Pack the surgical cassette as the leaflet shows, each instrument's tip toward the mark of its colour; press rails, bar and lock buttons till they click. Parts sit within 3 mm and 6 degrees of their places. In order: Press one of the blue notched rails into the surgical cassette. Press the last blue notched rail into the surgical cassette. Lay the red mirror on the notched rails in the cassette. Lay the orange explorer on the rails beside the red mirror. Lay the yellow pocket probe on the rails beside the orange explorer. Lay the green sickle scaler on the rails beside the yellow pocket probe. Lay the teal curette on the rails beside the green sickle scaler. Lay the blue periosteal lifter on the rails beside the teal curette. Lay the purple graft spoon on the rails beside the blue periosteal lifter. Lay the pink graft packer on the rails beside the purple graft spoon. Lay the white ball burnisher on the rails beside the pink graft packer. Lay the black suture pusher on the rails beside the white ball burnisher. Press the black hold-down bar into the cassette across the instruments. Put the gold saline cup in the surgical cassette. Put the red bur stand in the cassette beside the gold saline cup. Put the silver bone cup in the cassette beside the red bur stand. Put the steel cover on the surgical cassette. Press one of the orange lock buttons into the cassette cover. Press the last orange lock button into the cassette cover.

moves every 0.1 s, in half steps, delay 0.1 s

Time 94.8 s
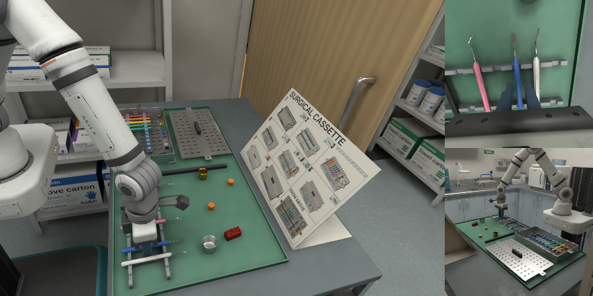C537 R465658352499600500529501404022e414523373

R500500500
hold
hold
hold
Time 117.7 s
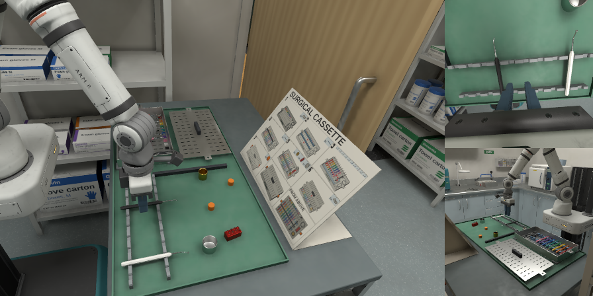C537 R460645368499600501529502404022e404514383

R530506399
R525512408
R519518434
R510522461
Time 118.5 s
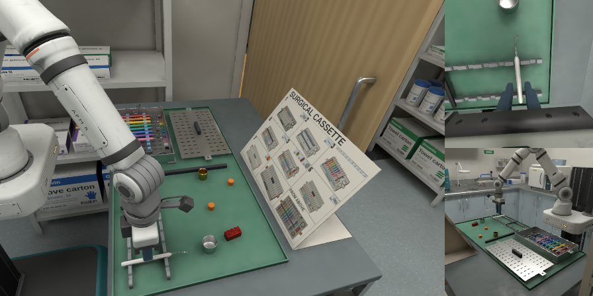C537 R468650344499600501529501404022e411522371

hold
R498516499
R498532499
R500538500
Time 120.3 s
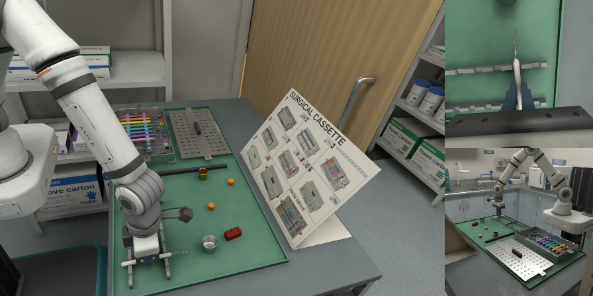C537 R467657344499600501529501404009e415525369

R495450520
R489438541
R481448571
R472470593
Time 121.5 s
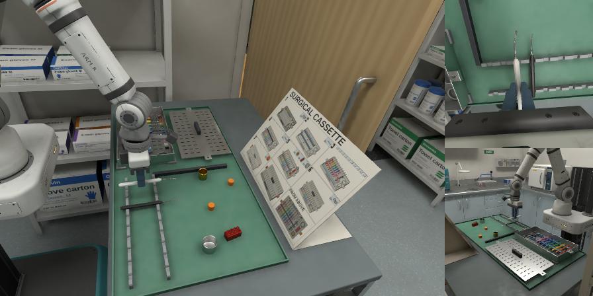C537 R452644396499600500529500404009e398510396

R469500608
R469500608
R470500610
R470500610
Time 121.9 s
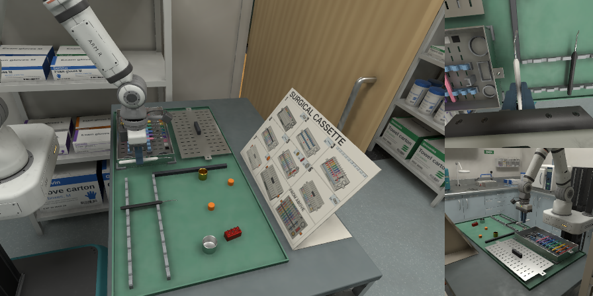C537 R445644422499600499529500404009e394508409

R471502608
R471504608
R473514605
R476528595
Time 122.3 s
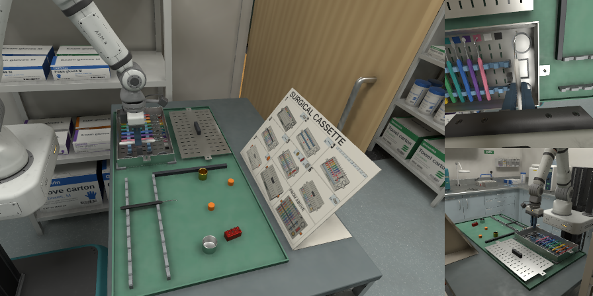C537 R438646445499600499529499404009e393510419

R483538565
R492540534
R498530513
R500516504
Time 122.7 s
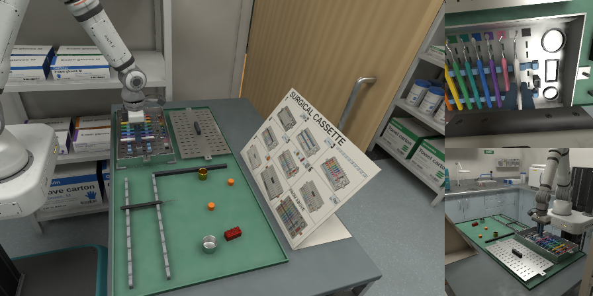C537 R436653454499600500529500404009e397514427

R500506500
hold
hold
R500500500
R500502500
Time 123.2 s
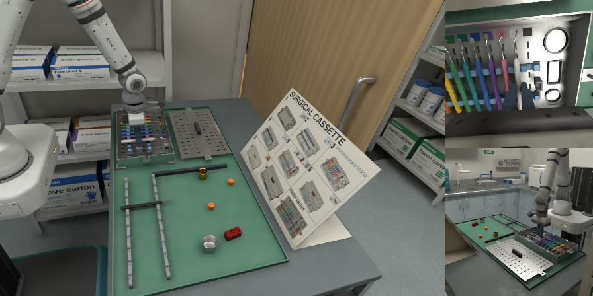C537 R436654454499600500529500404009e398514428

R500508500
R500514500
R500516500
R500516500
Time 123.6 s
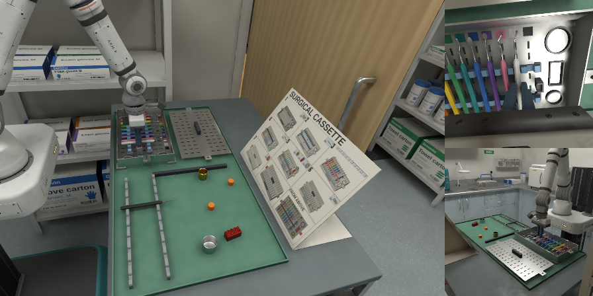C537 R436657454499600500529500404009e400516429

hold
R498502499500500500510
R500502500500500500505
hold
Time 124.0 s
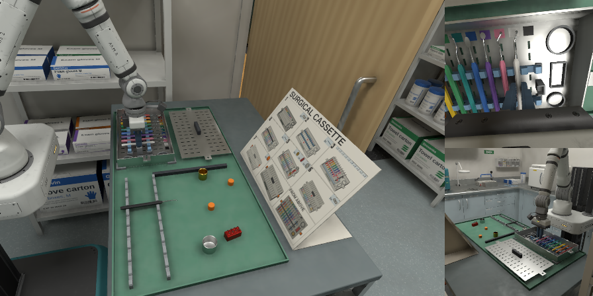C537 R436658454499600500529500404016e400516429

R500500500
hold
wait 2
R500488500
R498472499
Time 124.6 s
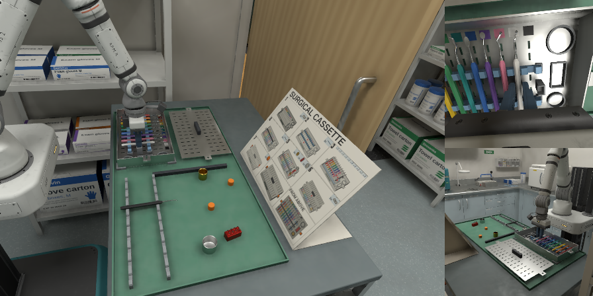C537 R436658454499600500529500404014e400516429

R500450491
R501436476500500500508
R503450444
R506474411
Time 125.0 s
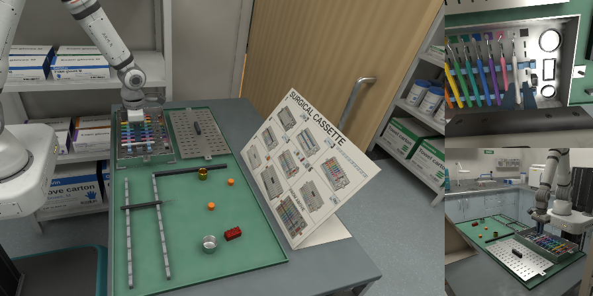C537 R436647451499600500529500404014e392510421

R509490395
R508496393
R508500393
R508502393
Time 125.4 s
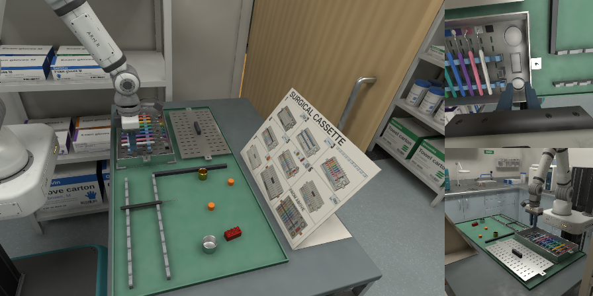C537 R438644428499600501529501404022e390507409

R509500391
R507500390
R508500393
R508502393
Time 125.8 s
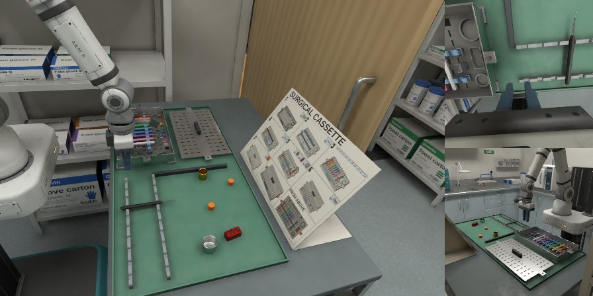C537 R439644405499600501529501404022e390506400

R509506395
R507512403
R506518429
R503522457
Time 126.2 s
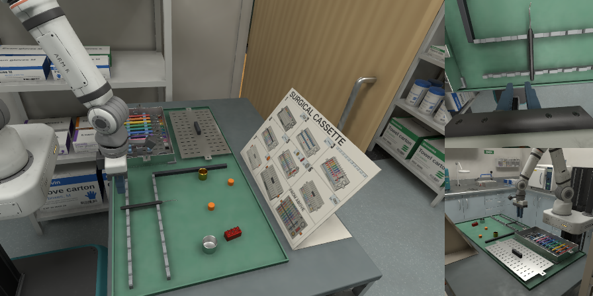C537 R441646384499600501529502404022e394508391

R503520481
R503514495
R500508500498500499500
R500502500
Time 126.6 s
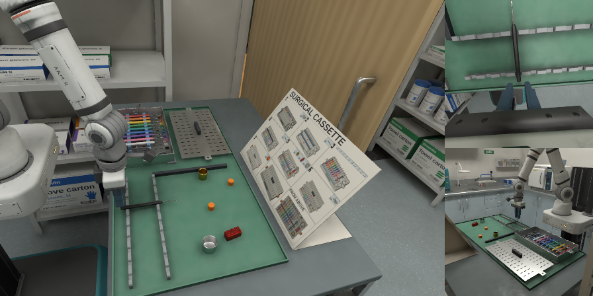C537 R441650381499600501529501404022e397510390

hold
hold
R500516500
R500532500
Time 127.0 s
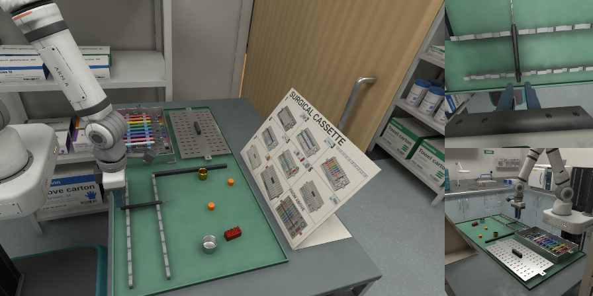C537 R441650381499600500529500404022e398510389

R500536500
R500532500
R498518499
R500506500
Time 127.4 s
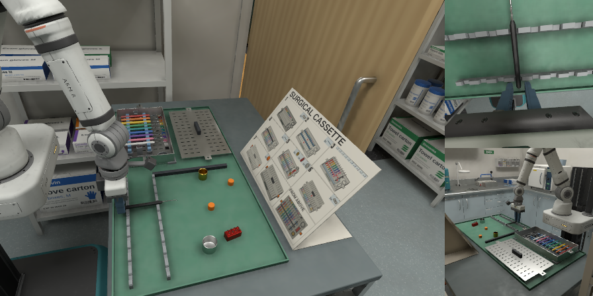C537 R441658381499600500529500404022e404513388

hold
R500500500500500500479
hold
hold
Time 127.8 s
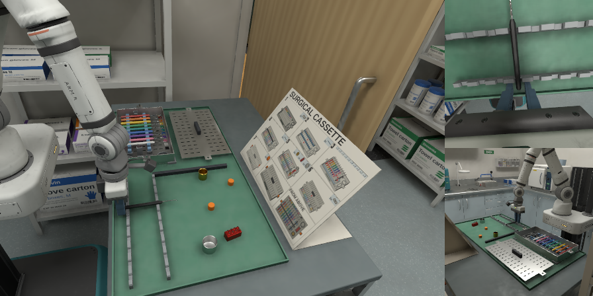C537 R441658380499600500529500404017e404513388

hold
hold
hold
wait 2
R500488500
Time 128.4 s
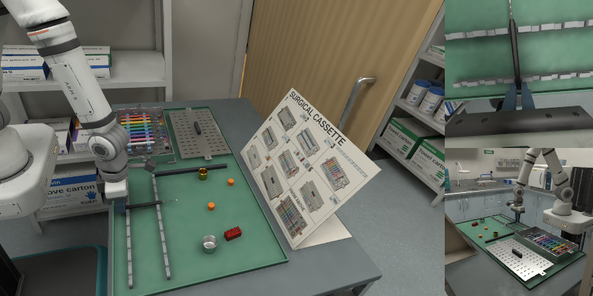C537 R441658380499600500529500404009e404513388

R499472502
R496450513
R492436530
R485442557
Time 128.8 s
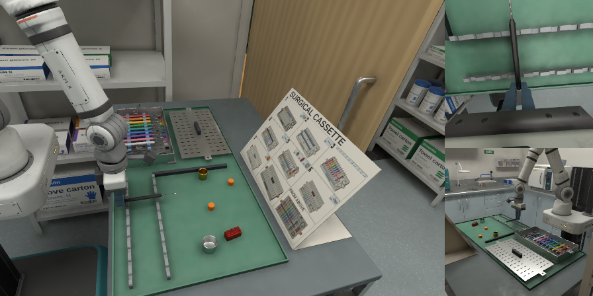C537 R441650382499600500529500404009e399510390

R477458582
R475476597
R472488602
R474496603
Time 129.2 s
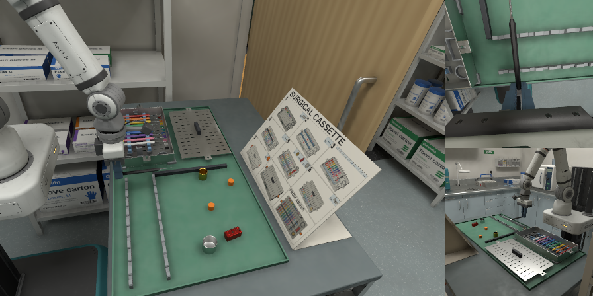C537 R436642400499600499529499404009e386505398

R474500603
R474502603
R473502605
R473504605
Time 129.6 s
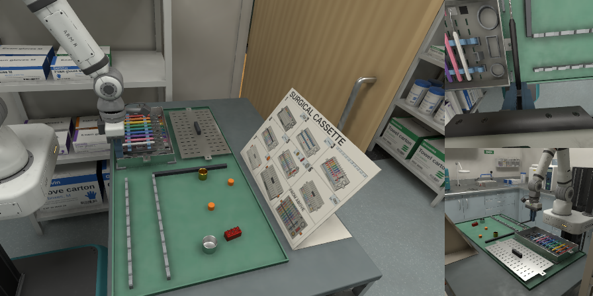C537 R429642425499600499529499404009e382504408

R475508601
R480526586
R483544565
R493550537
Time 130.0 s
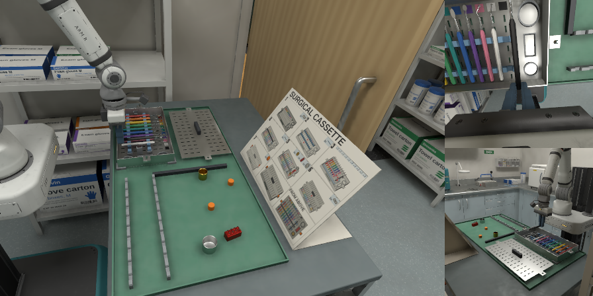C537 R425647443499600499529499404009e386507418

R498544513
R500528500
R501516498
hold
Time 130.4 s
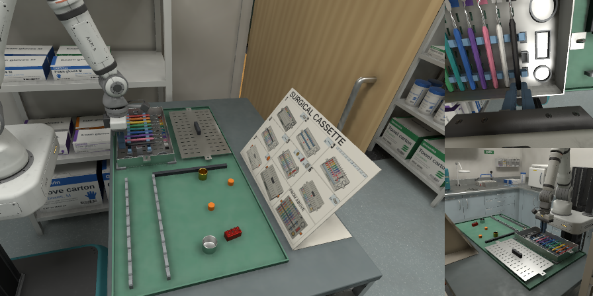C537 R424654445499600499529500404009e392510423

R500502500
hold
hold
R498508499
R496514498
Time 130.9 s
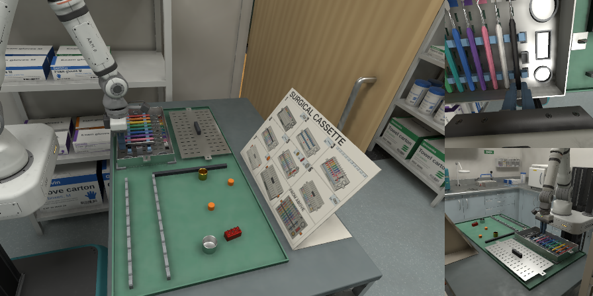C537 R424655445499600499529500404009e393511423

R496518500
R497516501
hold
R500502500500500500510
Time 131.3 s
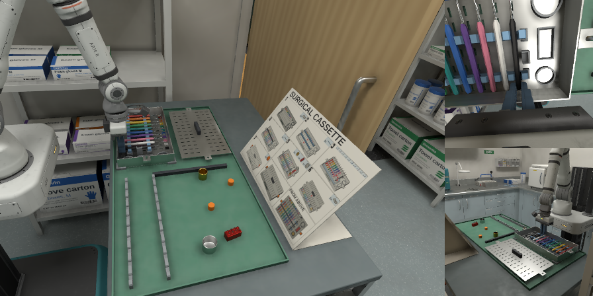C537 R424658445499600499529500404009e395512425

R500502500500500500505
hold
hold
hold
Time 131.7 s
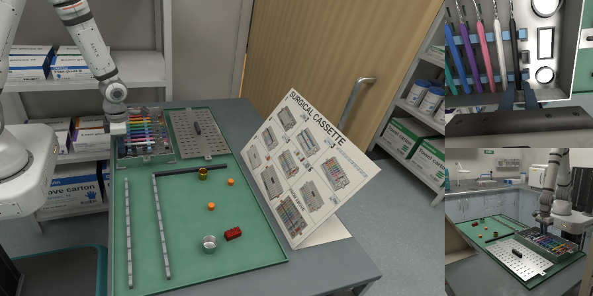C537 R424658445499600499529500404014e395512425

hold
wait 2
R500486500
R503470499
R512448495
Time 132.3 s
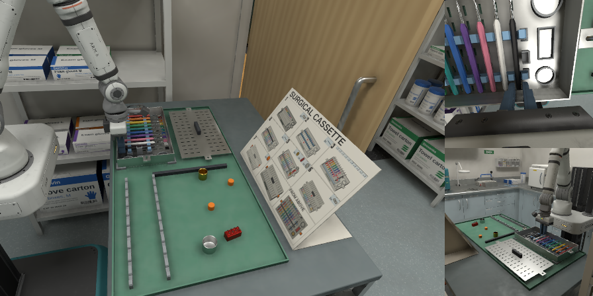C537 R424656445499600499529500404014e393511423

R526432488500500500512
R557442475
R585464464
R601484458
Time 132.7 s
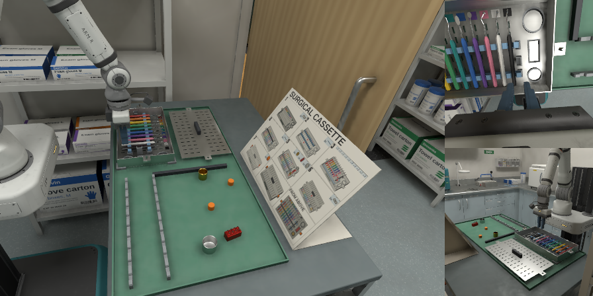C537 R433644441499600500529500404026e389507415

R602494456
R602498456
R603502457
R602506456
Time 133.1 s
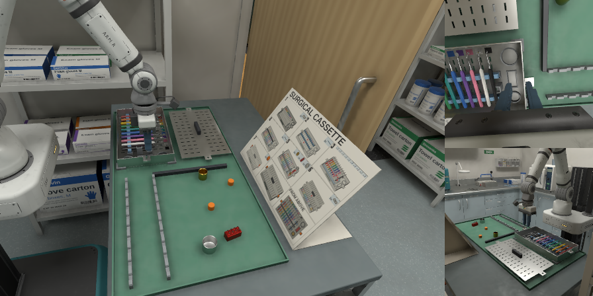C537 R455642432499600500529501404026e401512412

R594510459
R568518471
R542524483
R519522494
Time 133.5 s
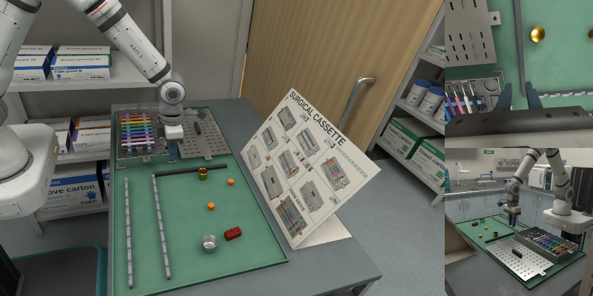C537 R472645424498600500529501404026e412518410

R505514498
R500506500
hold
hold
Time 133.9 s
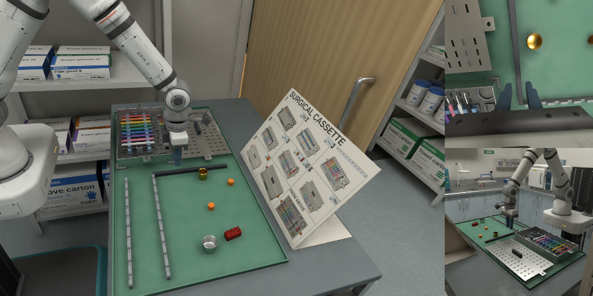C537 R474648424499600500529500404026e413519411

R515506505
R535516511
R552536517
R557552519
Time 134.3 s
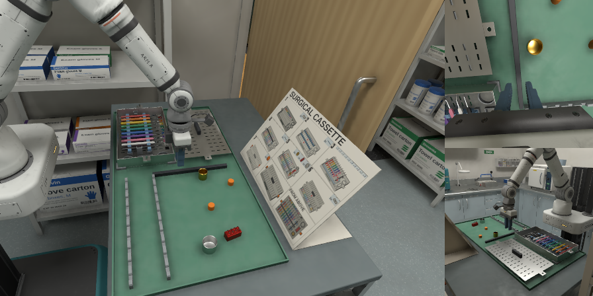C537 R479651425499600500529500404026e419524412

R537550511
R512538504
R500518500
hold
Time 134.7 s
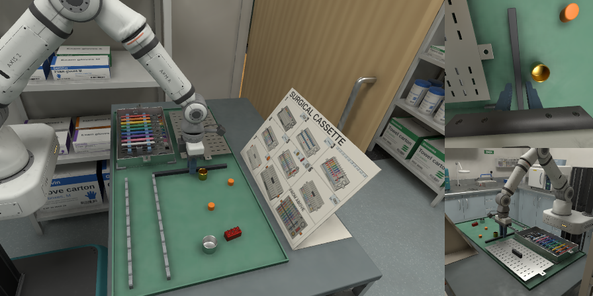C537 R485660427499600500529500404026e426530414

hold
R498500499500500500474
hold
R500500500
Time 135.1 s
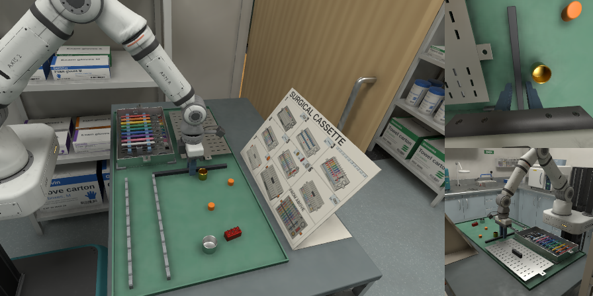C537 R485661427499600500529500404025e426531414

hold
hold
hold
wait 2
R500486500
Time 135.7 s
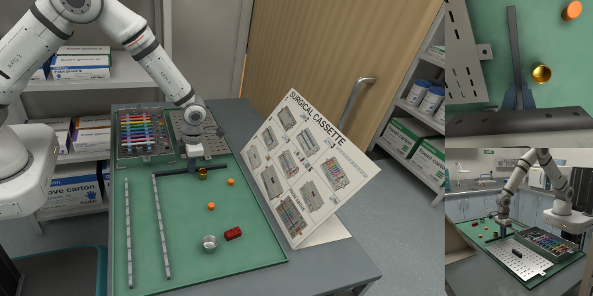C537 R485661428499600500529500404011e426531414

R498470499
R496448503500494500500
R493432505500488500500
R478442518500478500500
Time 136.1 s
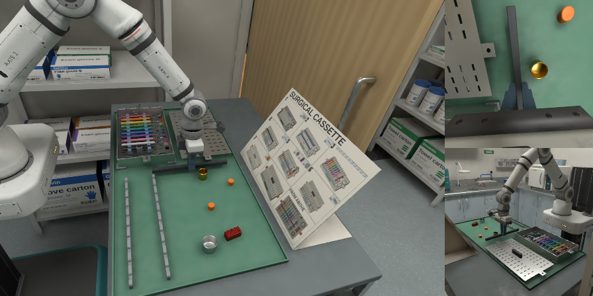C537 R485653428499600500532500405011e420525413

R463462531500468500500
R455478538500462500500
R453486541500462500500
R450492542500462500500
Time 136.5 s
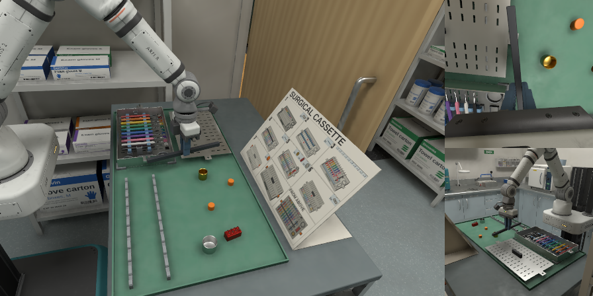C537 R477645435499600500554500416011e412520416

R448496541499462502500
R450498542501462503500
R450498542502462501500
R450498542500462500500
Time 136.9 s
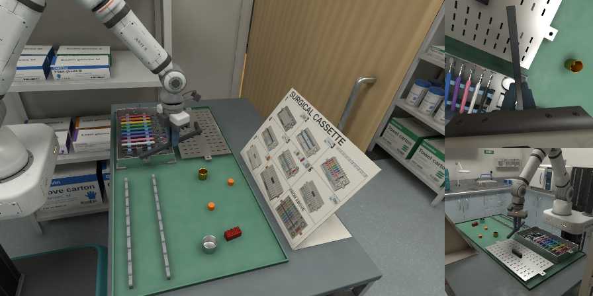C537 R466644444499600500576501435011e406517420

R448500541500462500500
R450500542500462500500
R452498543500462500500
R450500542501462503500
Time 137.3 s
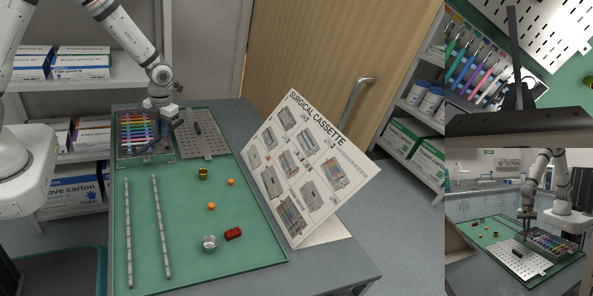C537 R455644453500600499591500459011e400514424

R450500542502462501500
R451500541500462500500
R450500542500462500500
R450502542500464500500
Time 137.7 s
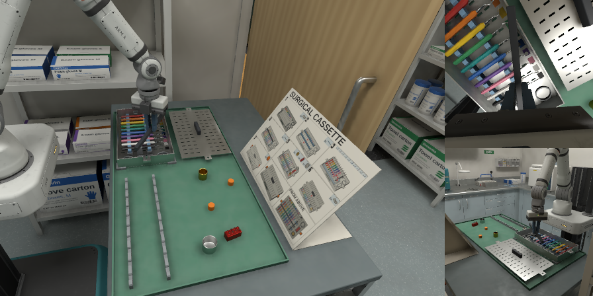C537 R444644462500600499599500487011e395513428

R451504541502464501500
R451510541501462503500
R455516538499464502500
R467524531500470500500
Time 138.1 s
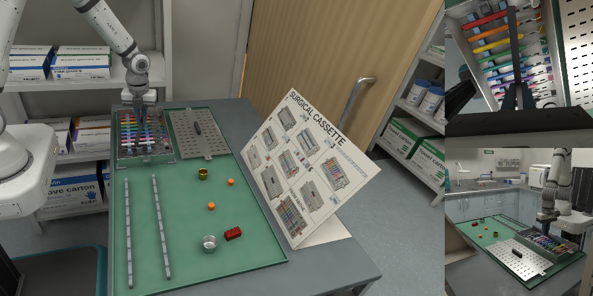C537 R434646471499600499599501516011e391513433

R480528519500478500500
R492522507500488500500
R499514502
R500506500
